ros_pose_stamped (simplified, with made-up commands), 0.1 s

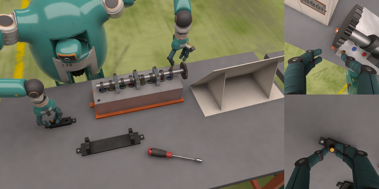R 344 -188 37, 0 0 -100, -27 96 0, 19, tips 0 -19 145, 12 18 146, -12 18 147. L 306 458 136, 0 -1 -100, 26 -97 1, 49, tips 0 33 145, 12 -33 146, -12 -33 147. Base. Camera 1065 -41 991, -58 23 -78, 39 92 -1
right_pose: {position: {x: 0.3442, y: -0.1875, z: 0.0365}, orientation: {x: 0.135, y: -0.991, z: -0.001, w: 0.000}}
right_gripper: {position: 0.0194}
right_thumb: {thumb_x: 0.0000, thumb_y: -0.0187, thumb_z: 0.1455}
right_index: {index_x: 0.0115, index_y: 0.0179, index_z: 0.1465}
right_middle: {middle_x: -0.0115, middle_y: 0.0178, middle_z: 0.1468}
left_pose: {position: {x: 0.3057, y: 0.4581, z: 0.1363}, orientation: {x: 0.991, y: 0.132, z: 0.001, w: 0.003}}
left_gripper: {position: 0.0488}
left_thumb: {thumb_x: 0.0000, thumb_y: 0.0331, thumb_z: 0.1446}
left_index: {index_x: 0.0115, index_y: -0.0331, index_z: 0.1465}
left_middle: {middle_x: -0.0115, middle_y: -0.0326, middle_z: 0.1468}
base: {forward: 0.0000, left: 0.0000, turn_left: 0.000}

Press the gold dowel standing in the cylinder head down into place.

right_pose: {position: {x: 0.3447, y: -0.1872, z: 0.0362}, orientation: {x: 0.135, y: -0.991, z: 0.000, w: 0.001}}
right_gripper: {position: 0.0200}
right_thumb: {thumb_x: 0.0000, thumb_y: -0.0190, thumb_z: 0.1453}
right_index: {index_x: 0.0115, index_y: 0.0185, index_z: 0.1464}
right_middle: {middle_x: -0.0115, middle_y: 0.0177, middle_z: 0.1466}
left_pose: {position: {x: 0.3051, y: 0.4590, z: 0.1263}, orientation: {x: 0.991, y: 0.133, z: -0.001, w: 0.000}}
left_gripper: {position: 0.0512}
left_thumb: {thumb_x: 0.0000, thumb_y: 0.0354, thumb_z: 0.1454}
left_index: {index_x: 0.0115, index_y: -0.0333, index_z: 0.1462}
left_middle: {middle_x: -0.0115, middle_y: -0.0324, middle_z: 0.1465}
base: {forward: 0.0000, left: 0.0001, turn_left: 0.000}
